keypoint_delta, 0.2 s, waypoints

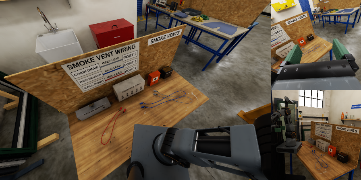R 502 330 40, 6 5 100, 100 7 -6, 93. Base. Head 6 54. Camera 755, 0 81 58, 100 0 0

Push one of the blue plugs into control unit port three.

R486520538518495492443498509 B500500500 E499500
